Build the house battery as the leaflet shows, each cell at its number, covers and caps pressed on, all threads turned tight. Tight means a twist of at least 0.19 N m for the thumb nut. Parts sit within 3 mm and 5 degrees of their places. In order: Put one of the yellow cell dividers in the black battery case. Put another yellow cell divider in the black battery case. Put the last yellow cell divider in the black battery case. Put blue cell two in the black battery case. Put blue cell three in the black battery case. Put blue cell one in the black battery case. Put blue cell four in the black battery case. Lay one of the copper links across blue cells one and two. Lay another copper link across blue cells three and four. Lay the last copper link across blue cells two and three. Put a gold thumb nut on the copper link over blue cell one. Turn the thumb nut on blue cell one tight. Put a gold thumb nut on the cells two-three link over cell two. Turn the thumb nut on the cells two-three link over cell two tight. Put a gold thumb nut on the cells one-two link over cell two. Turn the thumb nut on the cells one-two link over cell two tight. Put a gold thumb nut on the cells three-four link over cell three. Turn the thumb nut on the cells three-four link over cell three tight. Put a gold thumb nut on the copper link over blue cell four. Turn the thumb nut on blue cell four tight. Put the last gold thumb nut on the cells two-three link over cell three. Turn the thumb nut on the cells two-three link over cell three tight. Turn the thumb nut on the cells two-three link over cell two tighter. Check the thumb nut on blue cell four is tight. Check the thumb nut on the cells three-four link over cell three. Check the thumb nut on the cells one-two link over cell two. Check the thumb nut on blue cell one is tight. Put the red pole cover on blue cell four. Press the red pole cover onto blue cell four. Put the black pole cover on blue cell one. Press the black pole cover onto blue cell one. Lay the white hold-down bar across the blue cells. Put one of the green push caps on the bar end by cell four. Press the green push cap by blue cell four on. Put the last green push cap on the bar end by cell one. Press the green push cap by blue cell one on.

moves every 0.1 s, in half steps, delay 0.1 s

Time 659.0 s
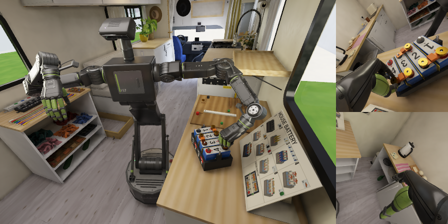C534 R380581395500600500531500405096t515488623i521606624m504606625r487607622l472604602e314572446 L566643389501600500599499517009t515471624i516438625m507456570r490458561l479460557e572566456

Lt498485496i504514495
Lt498484496
Lt498483496i504515495
Lt499483497
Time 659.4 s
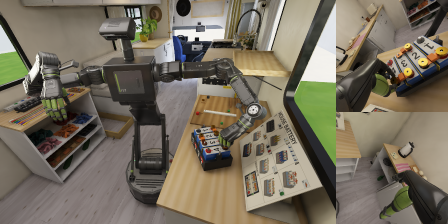C534 R380581395500600500531500405096t515488623i521606624m504606625r487607622l472604602e314572446 L566643389501600500599499517008t511470624i520438625m507456570r490458561l479460557e572566455

Lt500483497i501515496
Lt502483497i499515495
Lt497497500i503503500
Lt496500500i504500500
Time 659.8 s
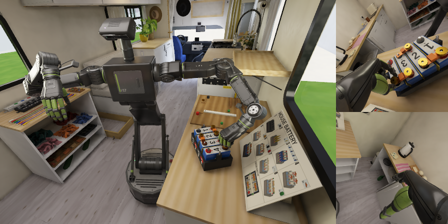C534 R380581395500600500531500405096t515488623i521606624m504606625r487607622l472604602e314572446 L566643389501600500599499517003t504466624i527442625m507456570r490458561l479460557e572566455

Lt496501500i504498500
Lt499503500i500496500
Lt506506500i495493500
Lt512507500i489492500
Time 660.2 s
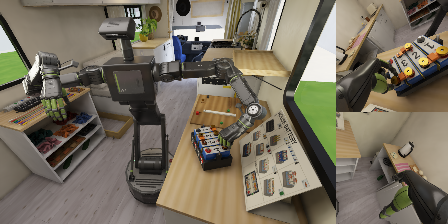C534 R380581395500600500531500405096t515488623i521606624m504606625r487607622l472604602e314572446 L566643389501600500599499517006t501468624i529440625m507456570r490458561l479460557e572566456

Lt513506500i487495500
Lt509501499i491500499
Lt505493498i497508498
Lt502486497i500514497
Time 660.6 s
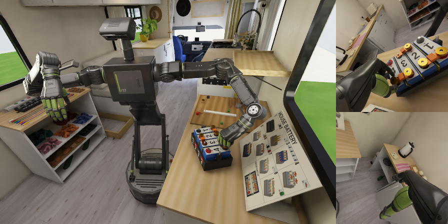C534 R380581395500600500531500405096t515488623i521606624m504606625r487607622l472604602e314572446 L566643390501600500599499517013t515473624i516434625m507456570r490458561l479460557e572566455

Lt501485497i501515497
Lt498486497i502514497
Li503514496
Lt498485496i504514495
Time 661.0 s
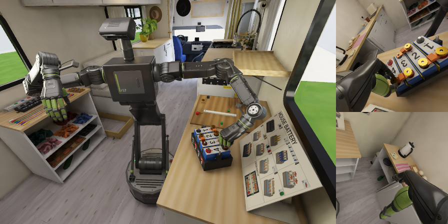C534 R380581395500600500531500405096t515488623i521606624m504606625r487607622l472604602e314572446 L566643390501600500599499517009t514471624i516438625m507456570r490458561l479460557e572566456

Lt497484496i504514495
Li504514495
Lt498483497i503515496
Lt500482497
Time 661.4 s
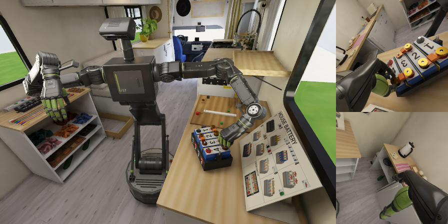C534 R380581395500600500531500405096t515488623i521606624m504606625r487607622l472604602e314572446 L566643390501600500599499517008t510470624i521439625m507456570r490458561l479460557e572566456

Li500515496
Lt503483497i498515495
Lt496498499i504501499
Lt495501499i505498499
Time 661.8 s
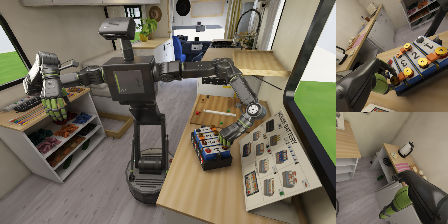C534 R380581395500600500531500405096t515488623i521606624m504606625r487607622l472604602e314572446 L566643389501600500599499517003t504466624i527442626m507456570r490458561l479460557e572566455

Lt497503500i503497500
Lt503506500i498494500
Lt510507500i491492500
Lt514506500i487494500
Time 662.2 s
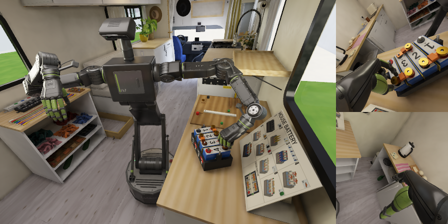C534 R380581395500600500531500405096t515488623i521606624m504606625r487607622l472604602e314572446 L566643389501600500599499517008t503470624i528438625m507456570r490458561l479460557e572566456

Lt511503500i489498500
Lt506496499i494505499
Lt503488498i499512498
Lt502484497i502515497
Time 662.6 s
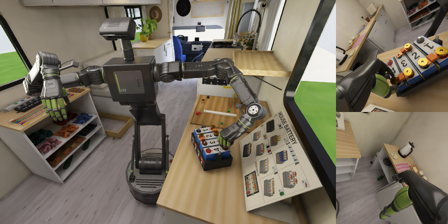C534 R380581395500600500531500405096t515488623i521606624m504606625r487607622l472604602e314572446 L566643390501600500599499517013t515473624i516435625m507456570r490458561l479460557e572566456

Lt498486497i502514497
Li502514496
Lt498486496i503514495
Lt498485496i504514495
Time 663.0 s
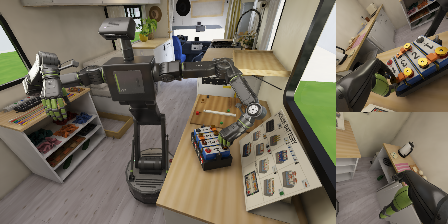C534 R380581395500600500531500405096t515488623i521606624m504606625r487607622l472604602e314572446 L566643390501600500599499517009t514471624i517438625m507456570r490458561l479460557e572566456

Lt497484496i504514495
Lt498483496i503515495
Lt499482497i502515496
Li501515496
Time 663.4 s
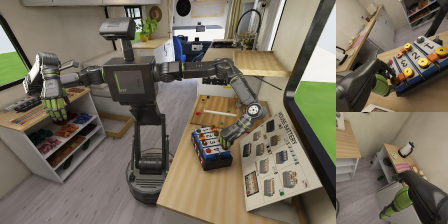C534 R380581395500600500531500405096t515488623i521606624m504606625r487607622l472604602e314572446 L566643390501600500599499517006t507469624i524440625m507456570r490458561l479460557e572566456

Lt503483497i499515495
Lt497497500i502502500
Lt496500500i504499500
Lt496502500i503498500
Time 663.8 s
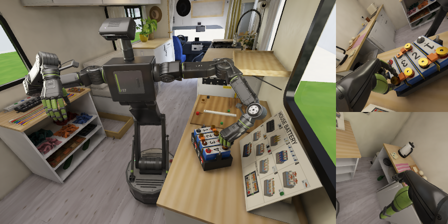C534 R380581395500600500531500405096t515488623i521606624m504606625r487607622l472604602e314572446 L566643389501600500599499517003t502466624i529442626m507456570r490458561l479460557e572566455

Lt501504500i500495500
Lt507507500i493492500
Lt513507500i488492500
Lt513505500i487495500
